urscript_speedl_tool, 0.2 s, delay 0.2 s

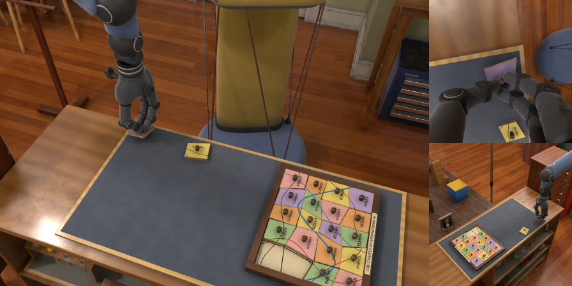R -198 781 786, 0 100 0, 55 0 83, 0, tips 0 -12 176, 15 14 179, -15 4 175. Base. Camera 1646, 0 74 68, 100 0 0

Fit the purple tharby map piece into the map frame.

speedl(in_tool([-0.274, -0.064, -0.010, 0.00, 0.00, 0.02]), a=5)
rq_move(255)
set_thumb([0.000, 0.000, 0.000])
set_index([0.000, 0.000, 0.000])
set_middle([0.000, 0.000, 0.000])
set_base([0.000, 0.000, 0.00])
